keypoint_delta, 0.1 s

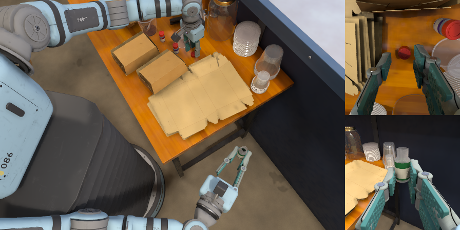R 116 676 157, 56 14 82, 82 0 -57, 19. L 5 816 626, 2 100 0, -57 1 82, 36. Camera 860, -9 92 39, 100 10 0

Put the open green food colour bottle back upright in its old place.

R500500500515500489484500510 L499473480517501498509496493
